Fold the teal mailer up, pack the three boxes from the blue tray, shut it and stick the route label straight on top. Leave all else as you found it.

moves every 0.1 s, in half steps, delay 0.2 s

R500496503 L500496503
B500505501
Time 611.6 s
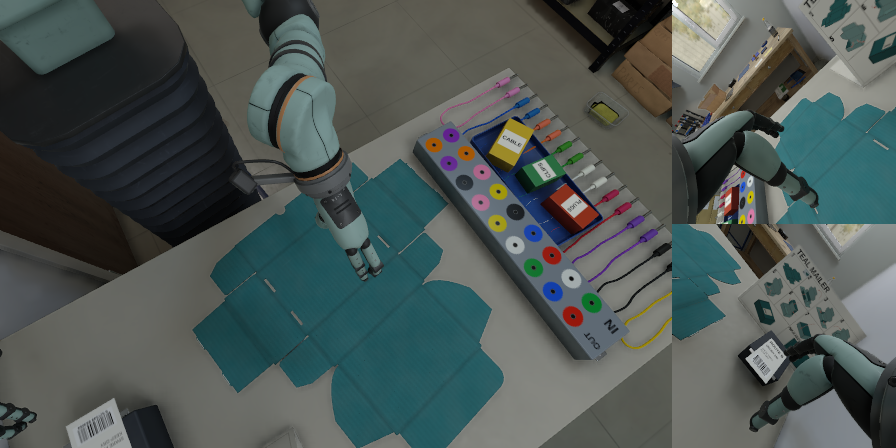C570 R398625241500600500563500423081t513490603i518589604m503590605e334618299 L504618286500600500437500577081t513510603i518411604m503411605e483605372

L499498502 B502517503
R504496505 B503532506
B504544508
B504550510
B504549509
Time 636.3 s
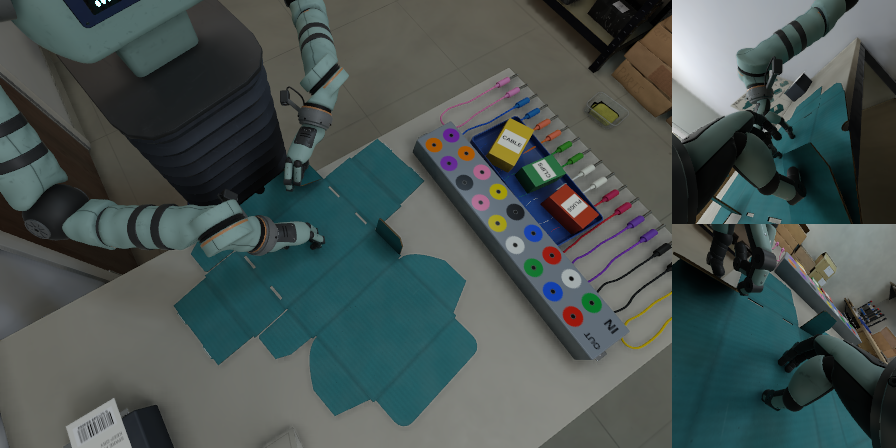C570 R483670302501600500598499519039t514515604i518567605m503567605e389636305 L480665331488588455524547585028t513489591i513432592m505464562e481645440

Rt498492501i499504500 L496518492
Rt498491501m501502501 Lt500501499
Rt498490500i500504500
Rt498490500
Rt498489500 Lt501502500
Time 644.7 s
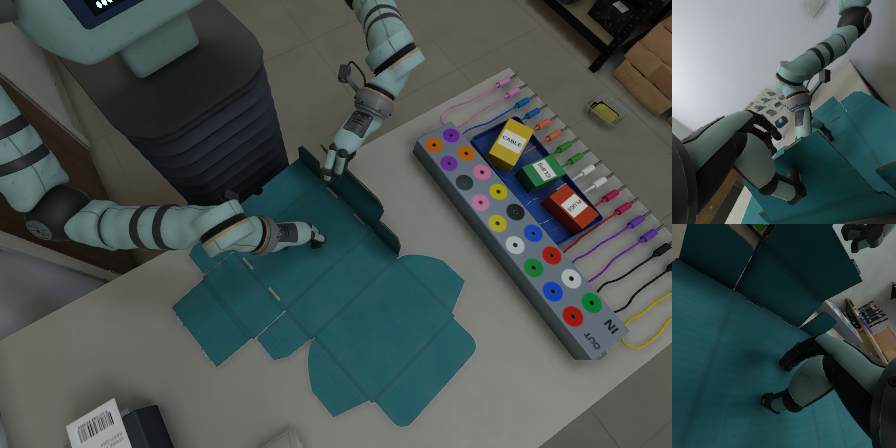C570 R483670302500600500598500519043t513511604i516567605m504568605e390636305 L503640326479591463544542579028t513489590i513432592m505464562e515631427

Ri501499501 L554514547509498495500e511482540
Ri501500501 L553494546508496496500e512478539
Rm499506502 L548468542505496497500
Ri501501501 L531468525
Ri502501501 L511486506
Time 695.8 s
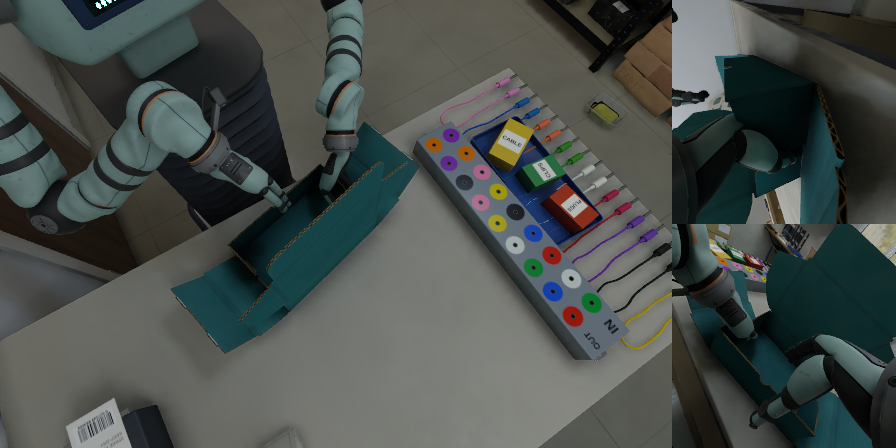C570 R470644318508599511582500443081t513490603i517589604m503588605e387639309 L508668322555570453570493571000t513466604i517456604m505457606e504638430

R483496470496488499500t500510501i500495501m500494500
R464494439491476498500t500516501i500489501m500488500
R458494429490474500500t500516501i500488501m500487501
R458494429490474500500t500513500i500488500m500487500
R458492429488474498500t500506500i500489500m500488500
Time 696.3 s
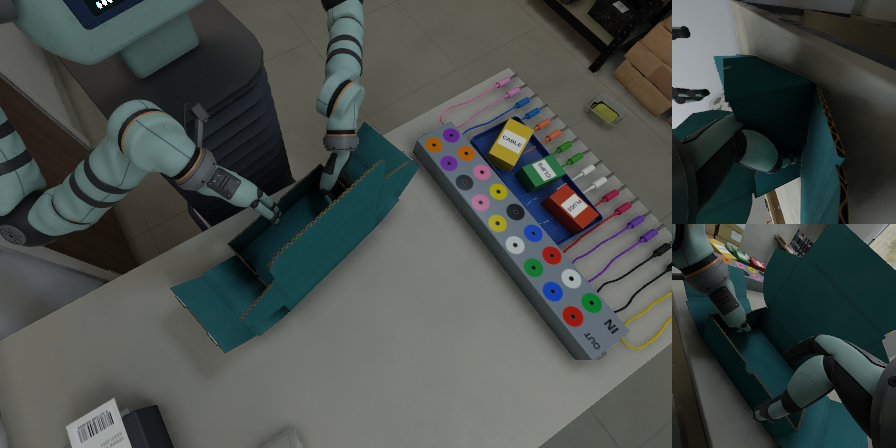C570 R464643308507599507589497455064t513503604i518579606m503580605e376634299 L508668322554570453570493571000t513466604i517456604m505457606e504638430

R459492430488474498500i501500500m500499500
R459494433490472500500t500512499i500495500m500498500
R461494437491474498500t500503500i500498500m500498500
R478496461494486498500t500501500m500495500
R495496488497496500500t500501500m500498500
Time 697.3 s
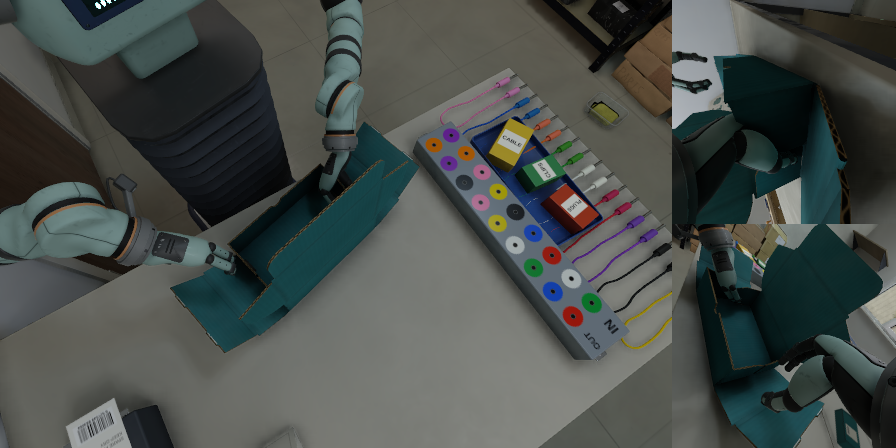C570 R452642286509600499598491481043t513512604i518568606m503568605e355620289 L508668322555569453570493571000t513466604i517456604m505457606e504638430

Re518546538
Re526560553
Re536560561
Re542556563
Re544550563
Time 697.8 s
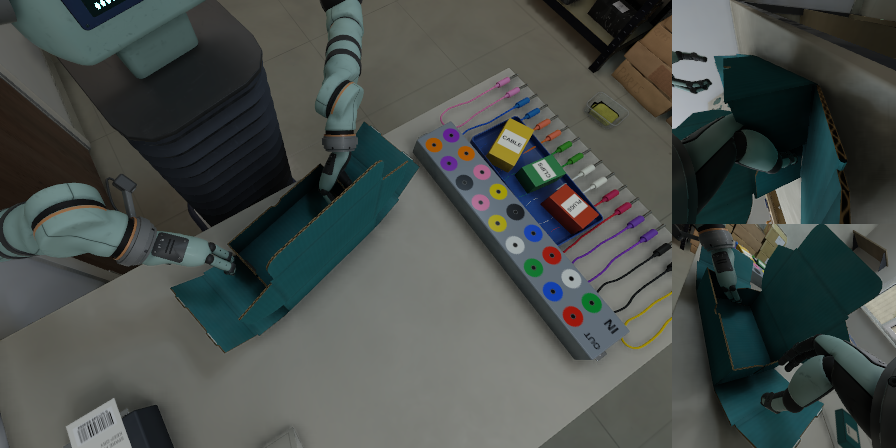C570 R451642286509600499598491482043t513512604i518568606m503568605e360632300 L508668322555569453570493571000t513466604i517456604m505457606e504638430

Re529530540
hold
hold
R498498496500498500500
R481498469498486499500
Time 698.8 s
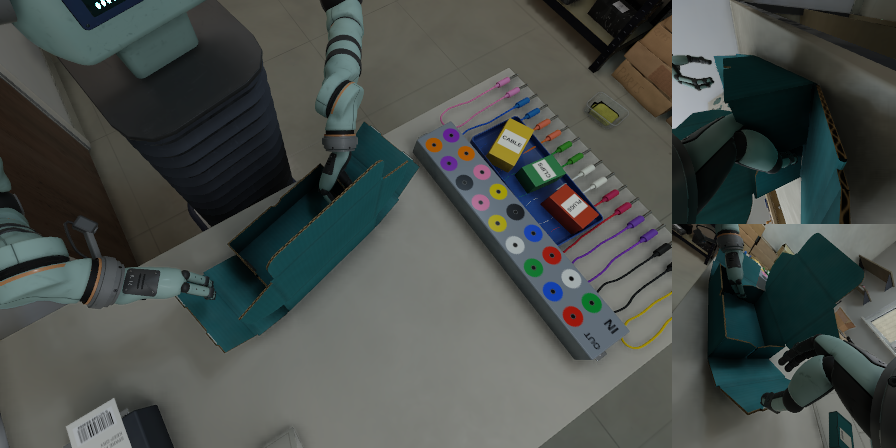C570 R441642271515599500599485501043t513512604i518568606m503568605e358634304 L508668322555569453570493571000t513466604i517456604m505457606e504638430

R470530452499486489500
R495550475499492492500
R505536494
R504510501
R503498503499500502500
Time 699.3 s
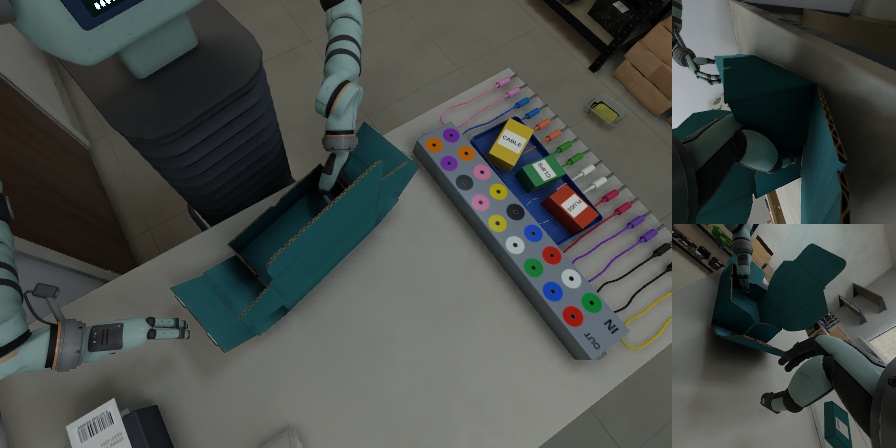C570 R434650259525597503596475512043t513512604i518568606m503568605e357635305 L508668322555569453570493571000t513466604i517456604m505457606e504638430

hold
hold
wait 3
R502496501
hold
hold
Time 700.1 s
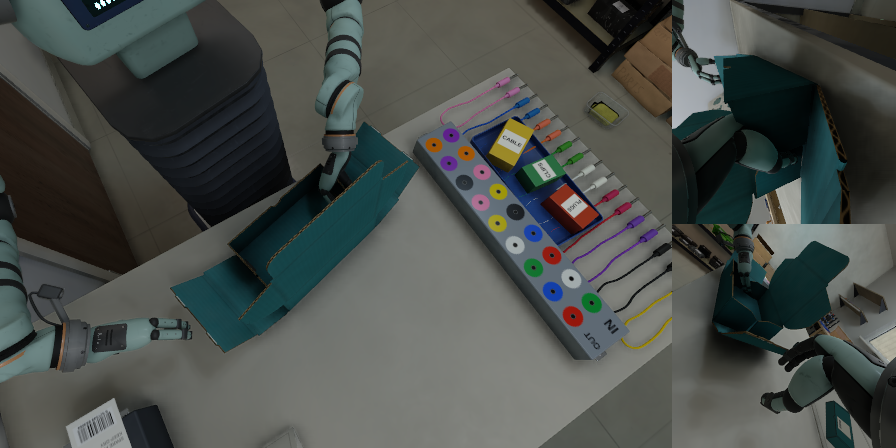C570 R435651259524597503596476512043t513512604i518568606m503568605e357635305 L508668322555569453570493571000t513466604i517456604m505457606e504638430

R511498512
R522496521
R525486523500498500500
R526476524500494500500
R531474525500484500500
R535476526500474500500e526490475
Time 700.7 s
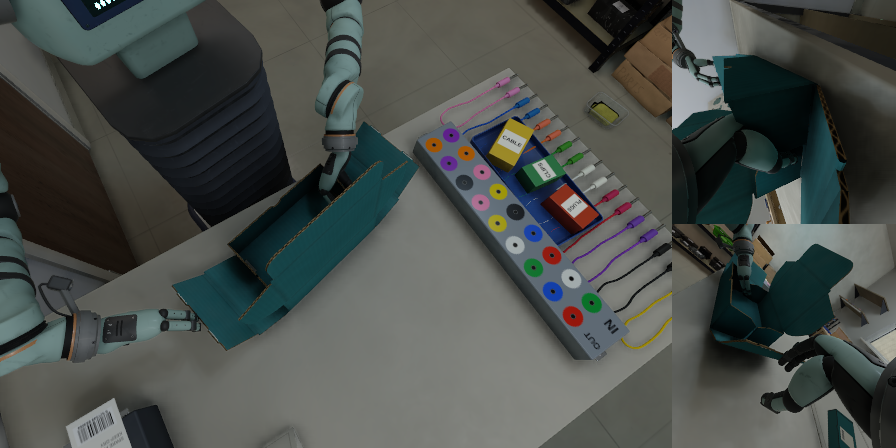C570 R439648263524597503596476514043t513512604i518567606m503568605e359635304 L508668322555569453570493571000t513466604i517456604m505457606e504638430

R540482530501468496500
R541488532502468494500
R541500529505470491500
R542508527506472487500i501501499
R541512526508472484500i500501500
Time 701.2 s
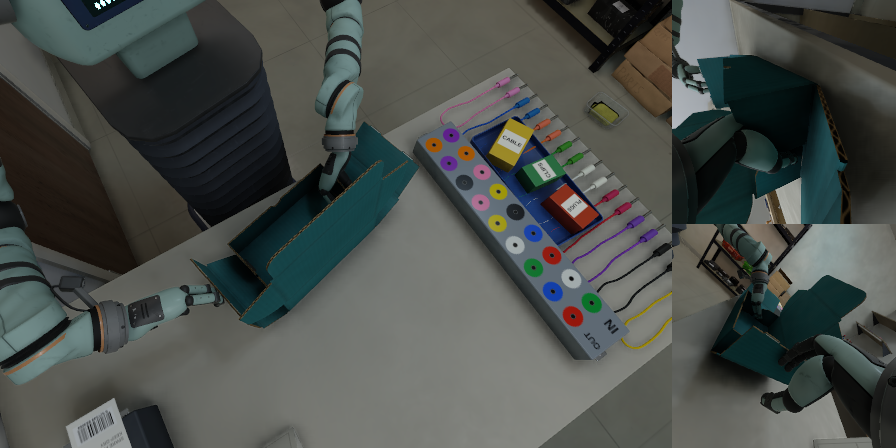C570 R450645271526596512587471539043t513512604i518567606m503567605e367633298 L508668322555569453570493571000t513466604i517456604m505457606e504638430

R541514526511474483500
R540512527511476483500m500501500
R540512530510476485500e547504505
R539514532509476489500i500501500
R540514530505478494500
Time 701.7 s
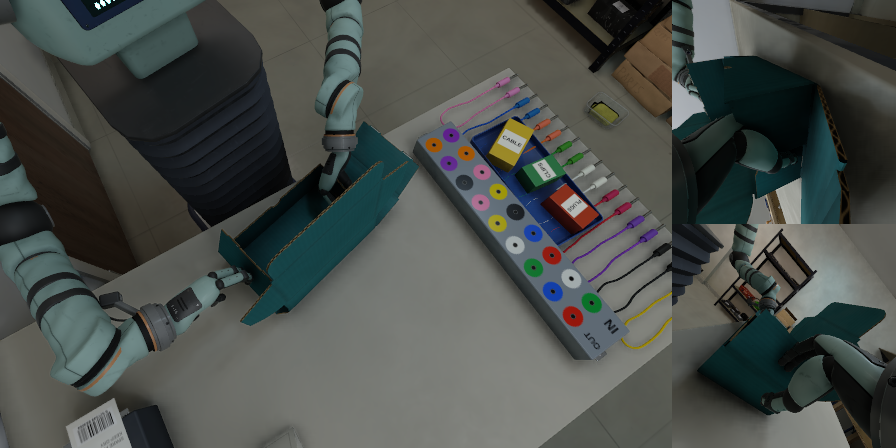C570 R461649279536589529569454555043t513511604i518567605m503568605e379633299 L508668322555569453570493571000t513466604i517456604m505457606e504638430

R540520527500486497500
R535526524i500504500
R521518515499500502500i500503500
R508506506i500501500
hold
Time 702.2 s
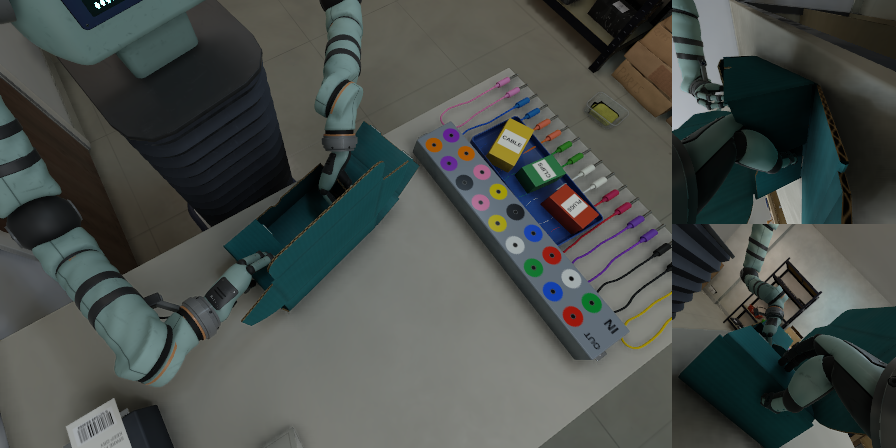C570 R469654285536587535561450562045t513511604i518568605m503568605e388633300 L508668322555569453570493571000t513466604i517456604m505457606e504638430

Ri500499500
R502500504499500502500i500497500
R502504504494500508500i500495500
R502508504486500514500i500495500
R500510503483500517500t500506500i500497500m500499500
R500510503483500517500t500508500i500497500m500498500
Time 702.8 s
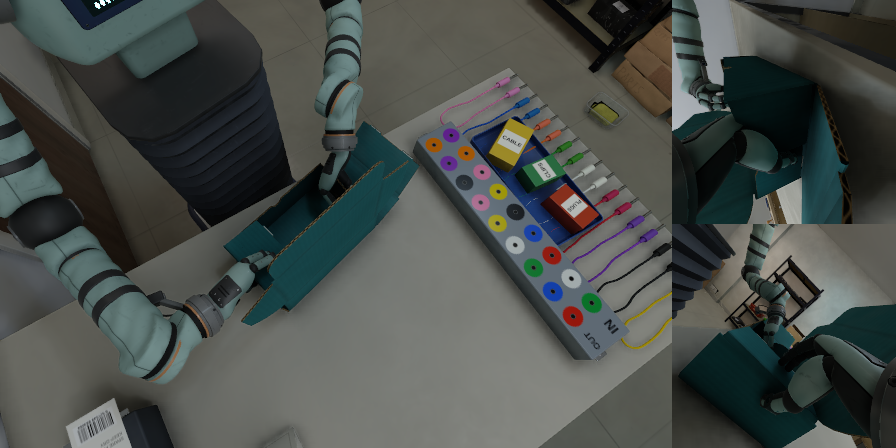C570 R469655285532589532563455563044t513510604i517566605m503568605e388633299 L508668322555569453570493571000t513466604i517456604m505457606e504638430

R502510501484500516500i500496500m500497500
R500510503484500516500t500506500i500495500m500497500
R500510503484500516500t500505499i500495499m500497499
R502510501486500514500t500505499i500495499m500497499
R502510501487500513500t500505499i500495499m500497500
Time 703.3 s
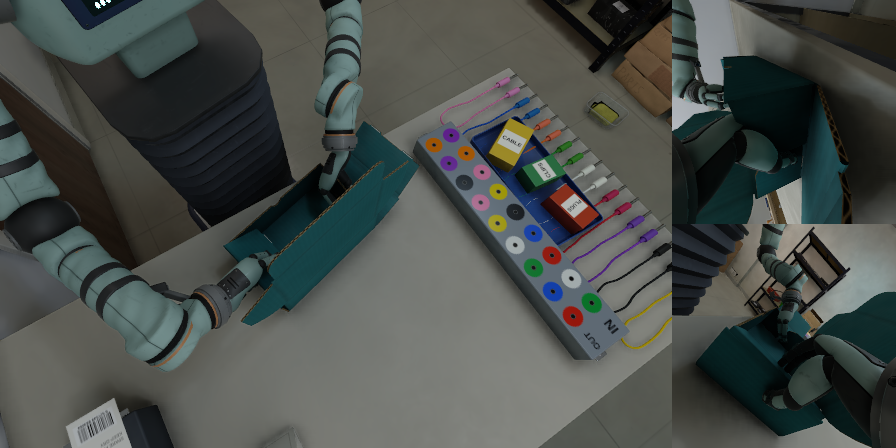C570 R469658285518597518568475569035t513516604i517563605m503565605e388632298 L508668322555569453570493571000t513466604i517456604m505457606e504638430

R502510501487500510500
R503514500487502503500e503510513
R505518497488502493500
R507520495486502489500t500502500i500497500m500498500
R505520494486502489500t500503500i500496500
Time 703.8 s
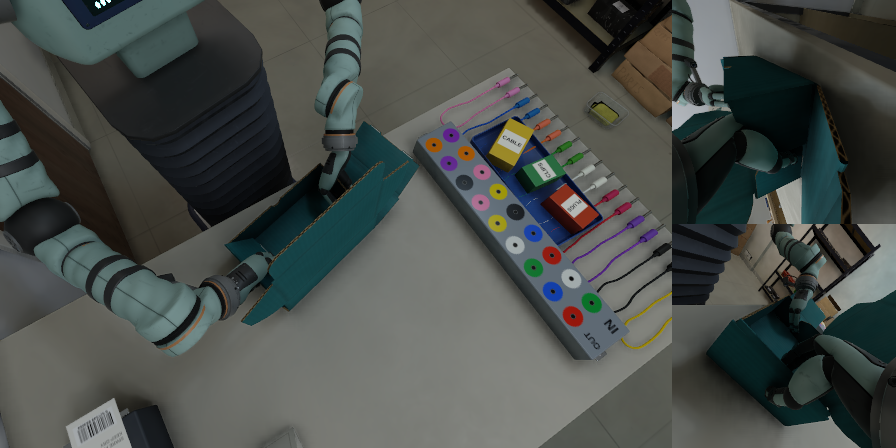C570 R469662284512599506570488571028t513520604i517559604m503562605e389633299 L508668322555569453570493571000t513466604i517456604m505457606e504638430

R507520495487502487500t500504500i500495500m500497500
R505520497487502487500t500505499i500494499m500497499
R503512497t500507499i500492499
R503506497497502497500t501509498i500491498m500497499
Rt501510498m500497500
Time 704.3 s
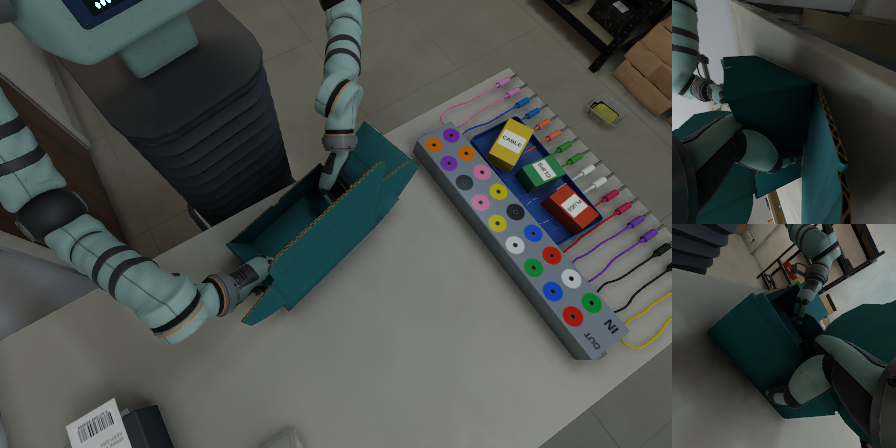C570 R471666283523597494569488571024t513522604i518558605m503559604e387637305 L508668322555569453570493571000t513466604i517456604m505457606e504638430

Rt501511498i499491498m500497500
Rt501512497
Rt500509498i499493499
Rt501513496i500489497m500496499
R501502498t501515496i500487497m500495499
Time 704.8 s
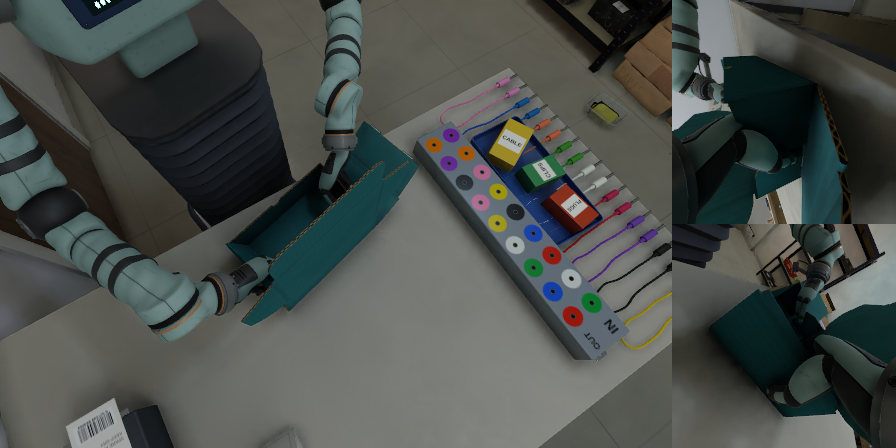C570 R471667283523597493570488571022t513523604i518557605m503558605e387637305 L508668322555569453570493571000t513466604i517456604m505457606e504638430

R501502498501500498500t501516495
R500502497500500497500t501517495i499486496m500495498
R500500497500500497500t501518494i499486496m500494498
Rt502518494i499485495
R501498498501500498500t502519494i499484495m500493498
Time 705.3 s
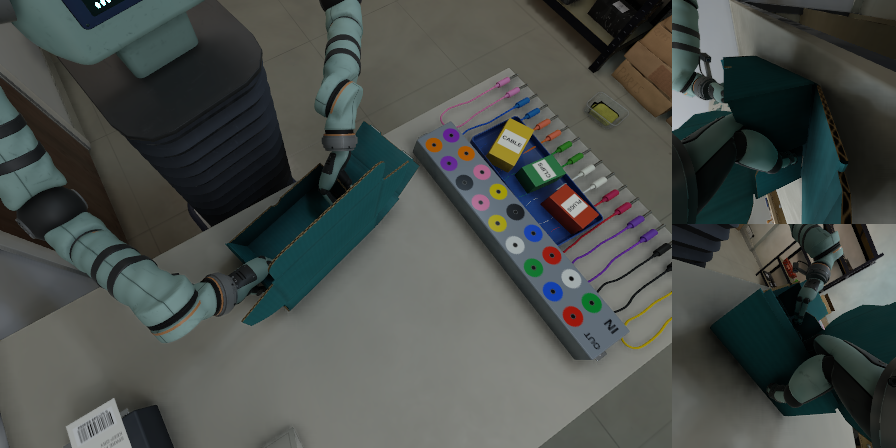C570 R471667282524597493570487571018t513525603i518556605m503556605e386637305 L508668322555569453570493571000t513466604i517456604m505457606e504638430

R498498499t502520493i499483494m501492497
R498498499501502496500t502521492i499482494
Rt503521492i499481493m501491497
Rt503522491
R498496499501500498500t503522491i498481492m500491496
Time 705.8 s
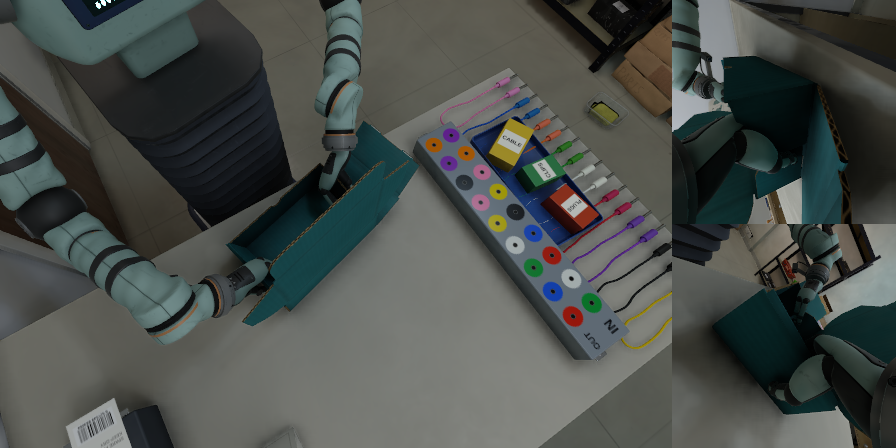C570 R470667282527596494570485570015t513527603i519555605m504555605e385638306 L508668322555569453570493571000t513466604i517456604m505457606e504638430

R498496499501500496500t503523490i498480492m500491496
hold
R498496499503500497500t504524489i498479491m500490495
R497496497503500497500
R497498497501500496500
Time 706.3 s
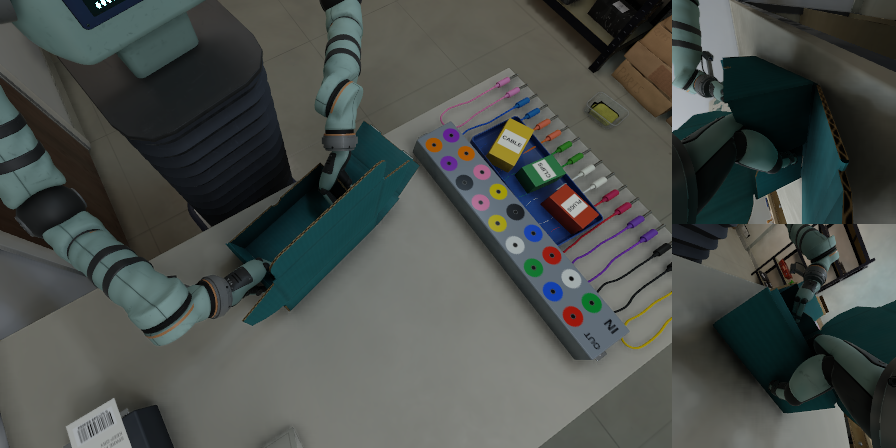C570 R470666282529596494570483570013t513529603i520554605m504555605e385638306 L508668322555569453570493571000t513466604i517456604m505457606e504638430

R497498497502500494500t504521491m500489495
R497496497501500496500
hold
R500498497
hold
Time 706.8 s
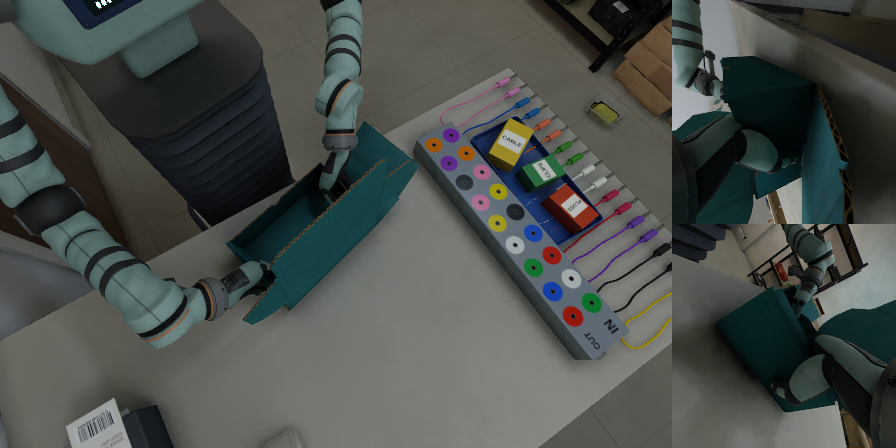C570 R470666281532595495569480570011t513531602i518554605m504555605e384638307 L508668322555569453570493571000t513466604i517456604m505457606e504638430

hold
R500496497497500503500
R501496498492500506500
R502496501488500511500
R502496501487500513500e508498499
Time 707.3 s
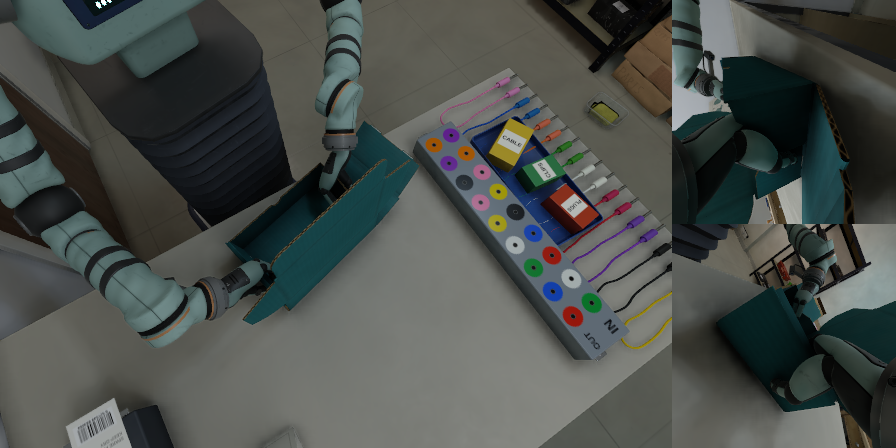C570 R470666281529595493569484570010t513531602i518554605m504555605e384638306 L508668322555569453570493571000t513466604i517456604m505457606e504638430

R503496500491500508500
R503496500496502505500
hold
hold
R498498499499500492500
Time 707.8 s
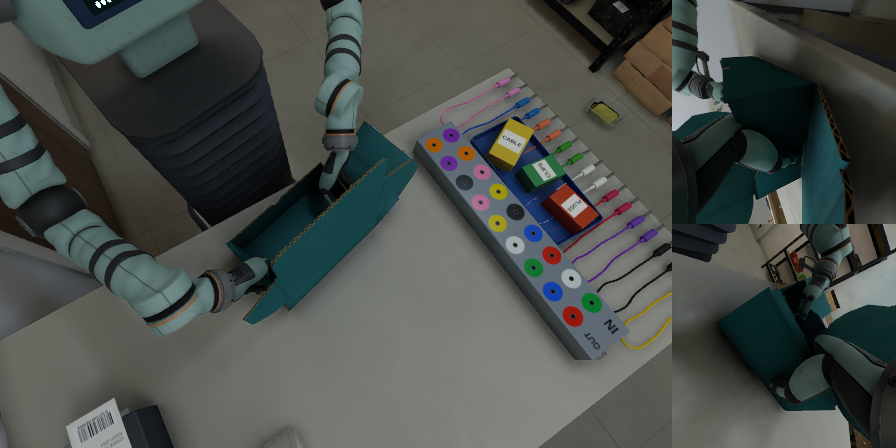C570 R470666281523596486570493571010t513531602i517553605m504553604e386638306 L508668322555569453570493571000t513466604i517456604m505457606e504638430

R498496499500500484500
R496496499502502481500
R496498499503502484500
R498498499500500490500
Rt505519492i499480491
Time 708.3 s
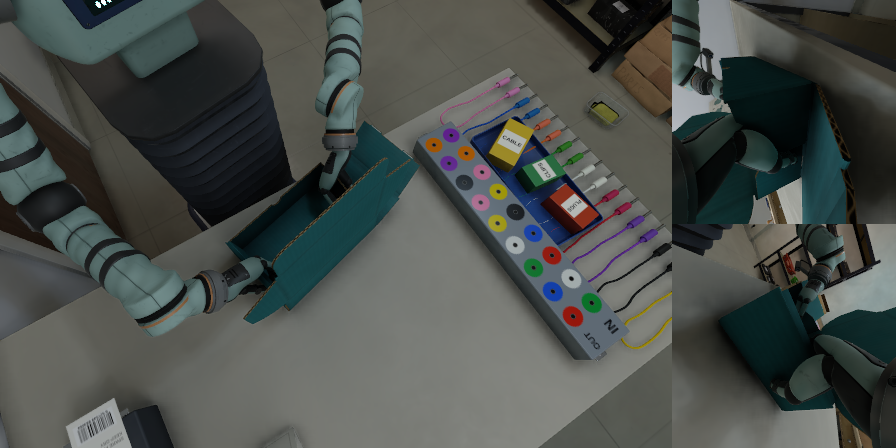C570 R470666281533594487570485570009t513531602i517553605m504554605e383639309 L508668322555569453570493571000t513466604i517456604m505457606e504638430

hold
hold
R501496498501500506500
R503494497500500513500
R504494498499500517500
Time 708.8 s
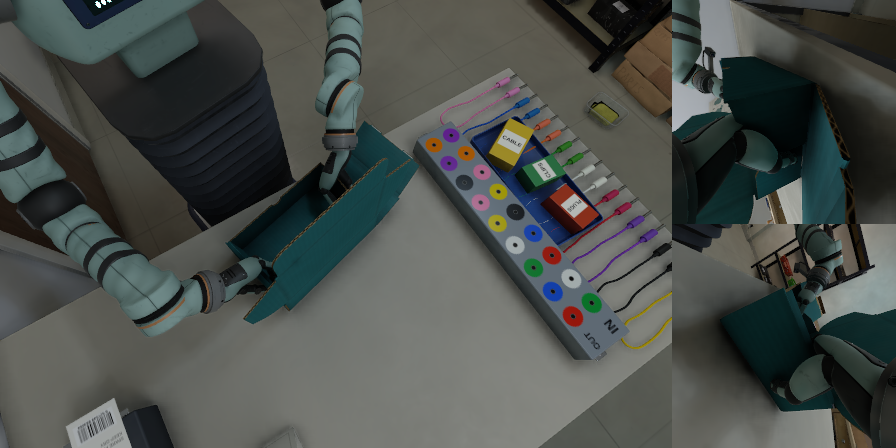C570 R470666282533593487569485571009t512531602i514552604m504553605e383640309 L508668322555569453570493571000t513466604i517456604m505457606e504638430

R503496497497500516500
R501496498498500509500
hold
R500496497
hold
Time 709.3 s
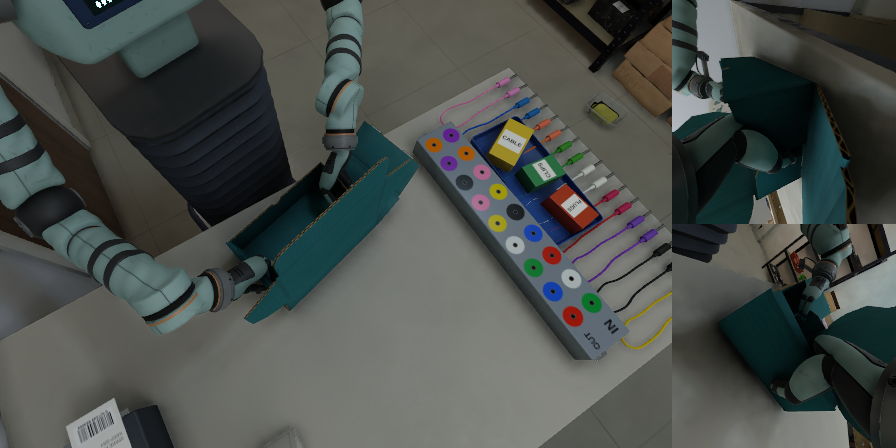C570 R470666282523596486570493571009t513531603i514552604m504553604e385637305 L508668322555569453570493571000t513466604i517456604m505457606e504638430

Rt501503501i503493500m499493501
Rt502514497i503485494m500486492
hold
Rt502515496m501486491
Rm501488493
Rt502514496
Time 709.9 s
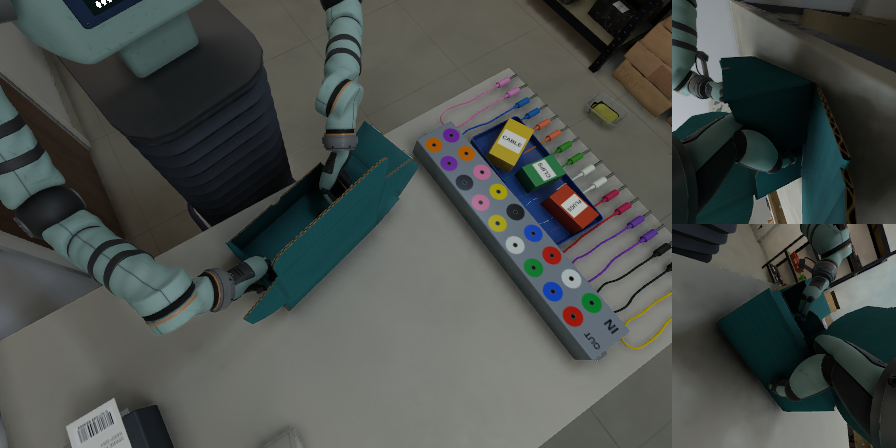C570 R470666282523596486570493571008t513530605i518551604m504551604e385637305 L508668322555569453570493571000t513466604i517456604m505457606e504638430

Ri499486494
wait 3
R497502497498502490500 L503510503
R496508499494502479500 L503504503
R493510499492502475500
R493510499493502474500
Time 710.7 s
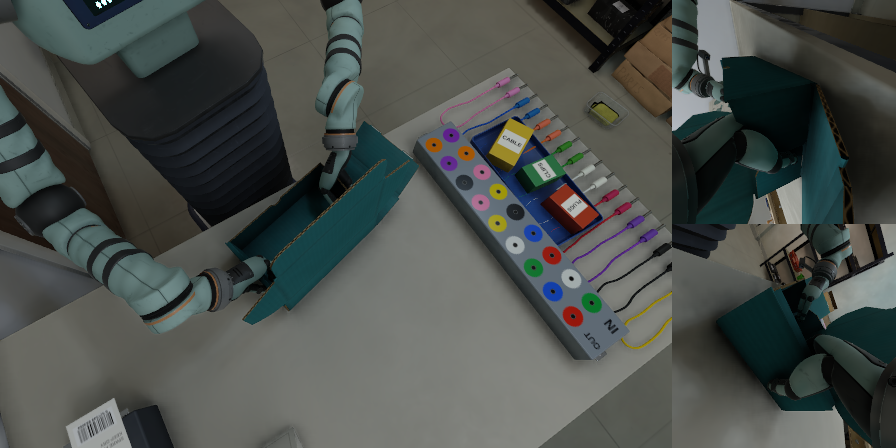C570 R470667281530594484570490571008t514530605i519550604m505551604e383639309 L508668322555569453570493571000t513466604i517456604m505457606e504638430

R494512501495502475500 L503504503
R494514501493502476500
R496516499494502485500
R494516498
hold
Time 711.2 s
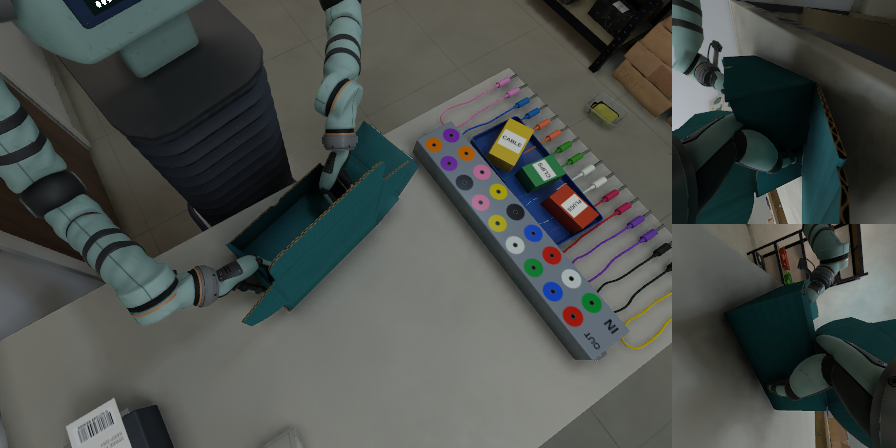C570 R470667282546586478569481569008t513529605i519548604m505549604e379643317 L509668322556568453569493572000t513466604i517456604m505457606e503638430

hold
hold
R495516496496496492500 L503504500498502499500
R494516498495496491500 L503502500500502503500
R494516498493496489500 L503502500499502502500
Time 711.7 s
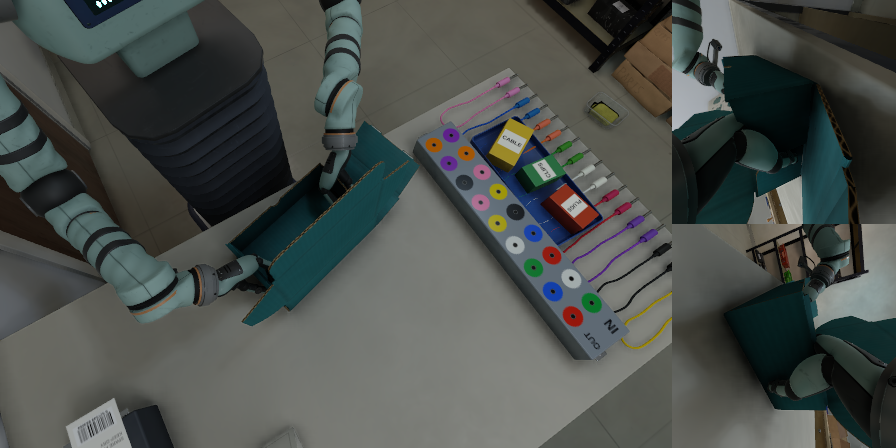C570 R470667282546586477570481569007t513529605i519548604m505549603e379643317 L509668322555570454569492572000t513466604i517456604m505457606e504638429

R494518498495496488500e501510524
hold
R494518498
hold
hold
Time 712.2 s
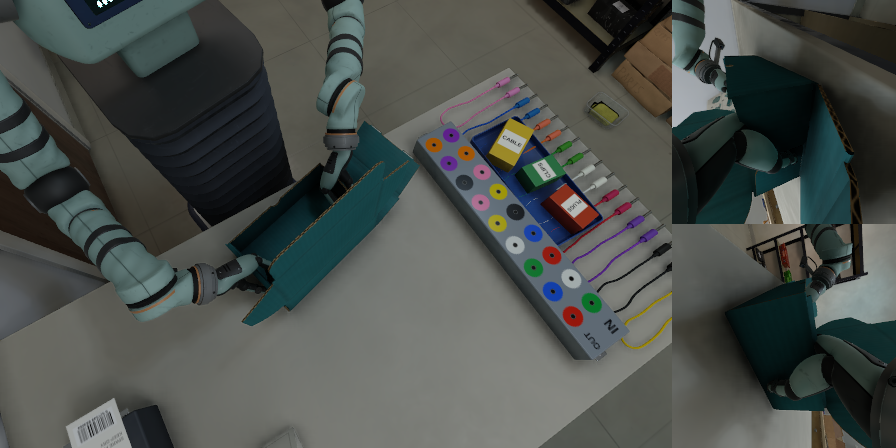C570 R470667282547585476570481569006t513528605i518546603m505548603e379644318 L509668322554571454569493572000t513466604i517456604m505457606e504638429

R494518498493496489500
R494520498492496488500e484504510
R494522498493496486500i499490495m499491494e479502506
R493522499493494486500i499489494m499490494e481504510 L501502498
R493522499493494486500e487506515
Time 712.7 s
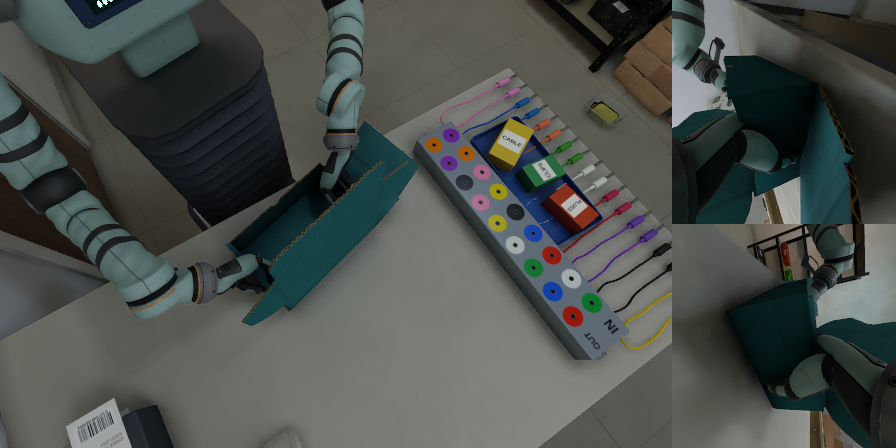C570 R470667282548584474570482569005t514528605i518545603m505547602e378644317 L509668322554571454569493572000t513466604i517456604m505457606e504638429

Ri498488493m500489493
hold
Ri496488493
hold
R491524498
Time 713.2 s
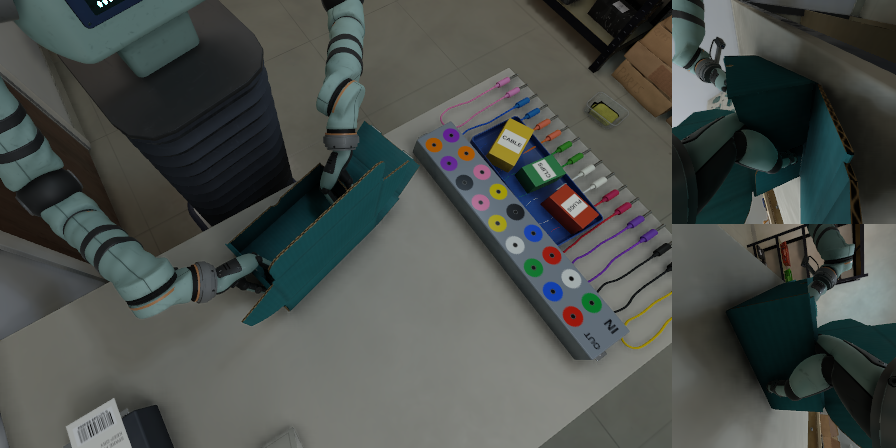C570 R470667282549583474569481570004t514527605i522543602m505546602e377643317 L509668322554571454569493572000t513466604i517456604m505457606e504638429

R491526498
R493526499
R493528499
hold
hold
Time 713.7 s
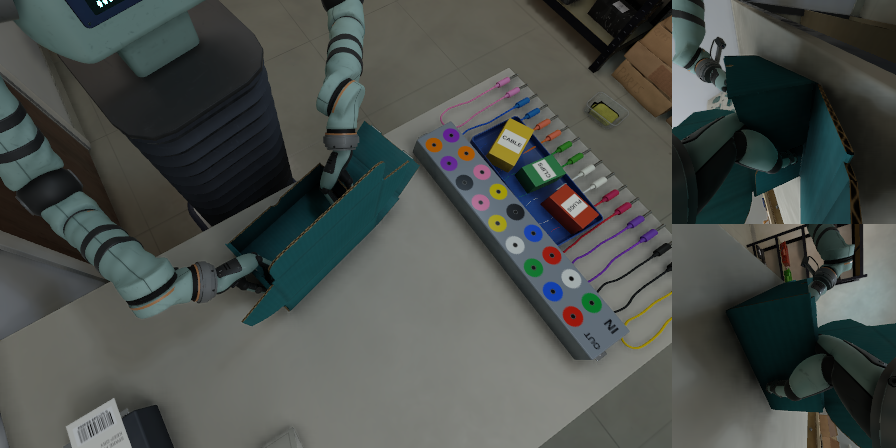C570 R470667282549583474569481570004t514527606i523543602m505545602e377643317 L509668322554571454569493572000t513466604i517456604m505457606e504638429

hold
hold
hold
hold
hold
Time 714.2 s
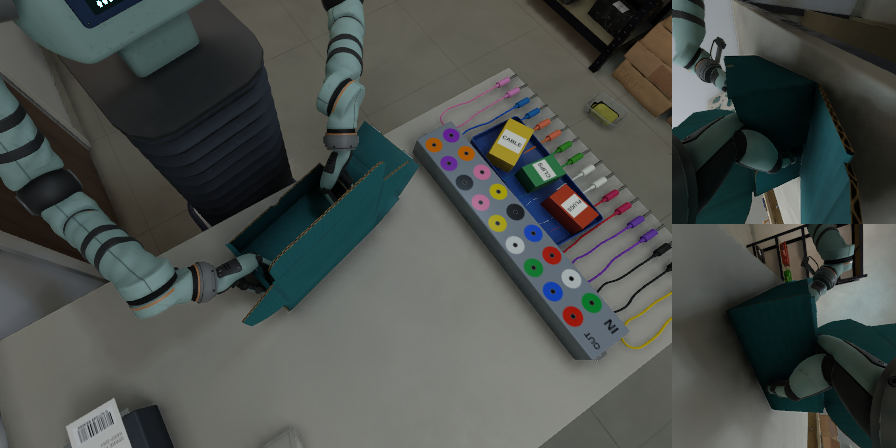C570 R470667282549583474569481570004t513527606i523543602m505545602e377643317 L509668322554571454569493572000t513466604i517456604m505457606e504638429

hold
L501502498500502500500
R494528498 L501502498503502503500
hold
R495528496 L503500497
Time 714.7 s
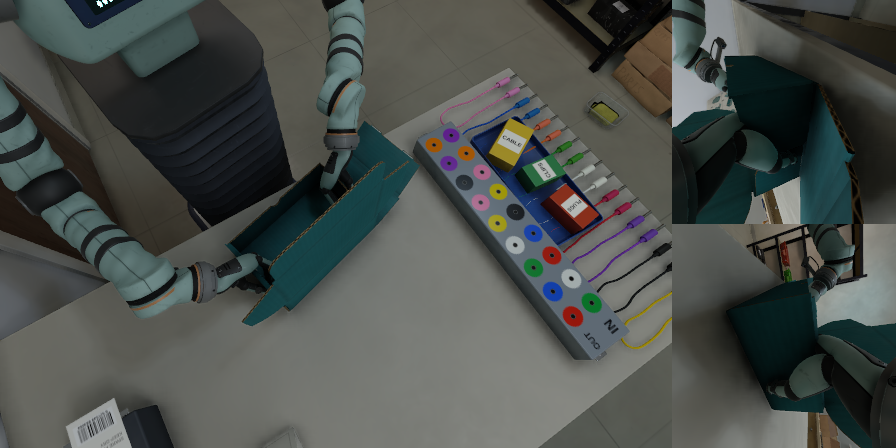C570 R470667282549583474569481570004t513527606i523543602m505545602e377643317 L509668323553572455570493571000t512466604i517456604m505457606e505638429

hold
hold
hold
Rt500508498i496499500m499506503
Rt500513497i495505503m499504503
Rt500513496i495504502
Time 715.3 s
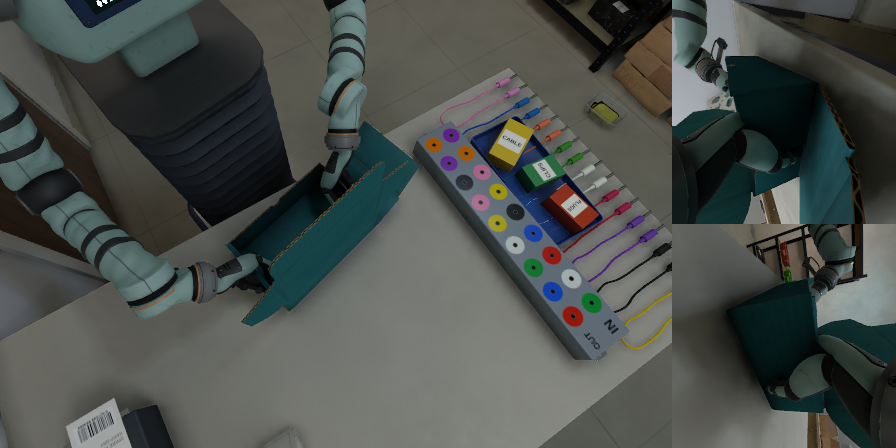C570 R470667282549583474569481570005t513526606i522543602m505545602e377643317 L509668323553572455570493571000t512466604i517456604m505457606e505637429

Ri497502501
Rt501513496
hold
hold
hold
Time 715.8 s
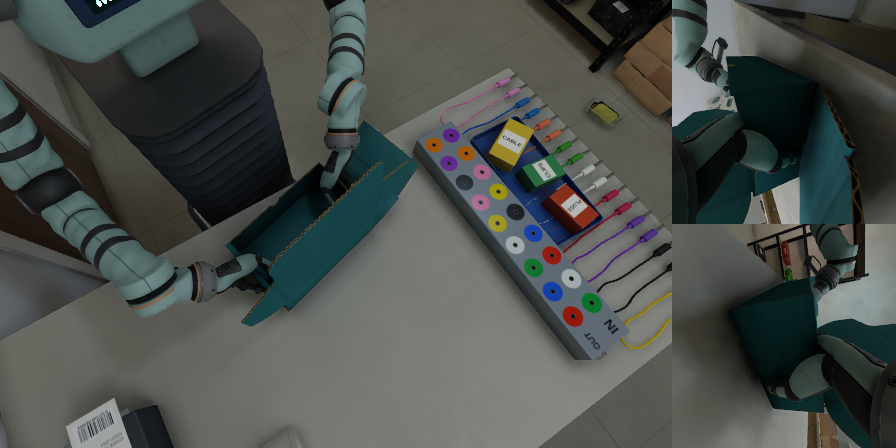C570 R470668282549583473570482569008t513527605i517547604m504549605e377644317 L508668323553572455570493571000t513466604i517456604m505457606e505637429

hold
hold
L501500496500500500500
hold
hold
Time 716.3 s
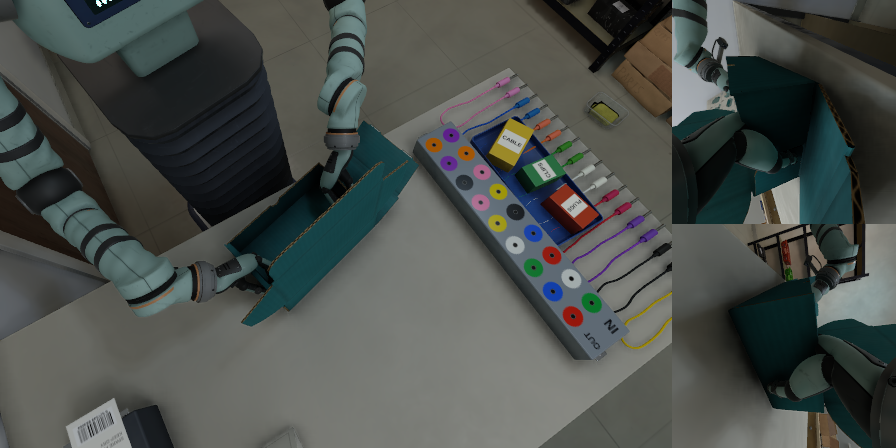C570 R470668282549583473570482569008t513527605i517547604m504549605e377644317 L508667323553572455570493571000t512466604i517456604m505457606e505638429

hold
R500522497499494492500t501515495i500497499m500499499 L504502495506502505500t503478490i499512494m499509495
R500520497499494494500t503525490i500491496m500496498 L507502495511502512500t501493498i500504499m499503499
R500518497501494496500t505534483i499485493m500492496 L507502495514500514500t500501500i501499500m500499500
R500516497502494494500t505534483i499486493 L505500494516500516500t501501500i502498500m501498500
R500516497502494494500 L504500493516500516500t500501500i501498500m501498500
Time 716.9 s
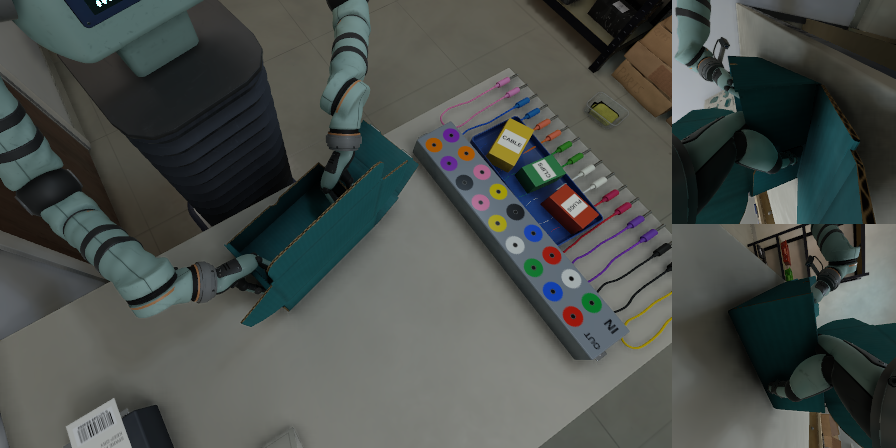C570 R470668282547584474570482569005t512528605i518545603m504548604e377643316 L509668323548577459571493570000t512467605i515456604m504456606e509635426

L504498493514500514500t501501499i500497500m501497500
L503486497509500508500t501506500i500493501m501492500
L500470500505500504500t501513499i500485500m500486500
L491444508501498508500t501521499i500484500m500485499
L485422521500494516500t500518499i501483500m499488499e520484511
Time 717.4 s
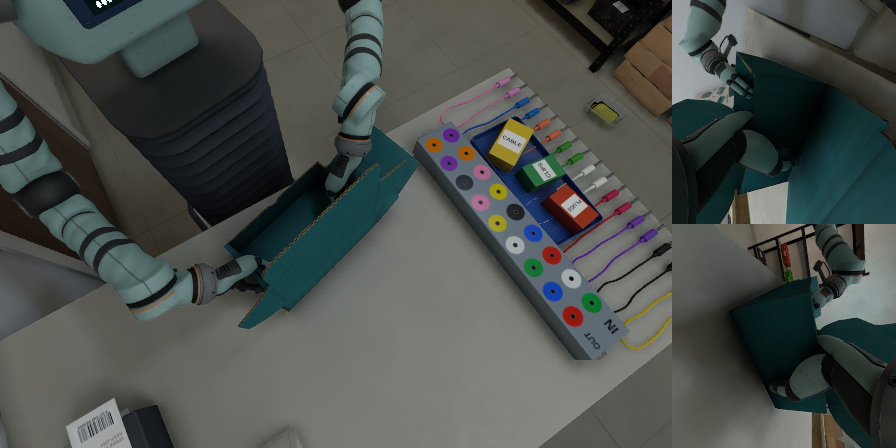C570 R469668281547585475569481570004t511530604i517545603m503547603e377643316 L509666322539586468571493570007t512470604i517451605m506450606e514632422

L495424535502488520500t500511500i501490500m498490499e521482522
L511438540503482521500
L525458542502476523500t500501501i500499500
L535474542501472521500
L540482543502472520500
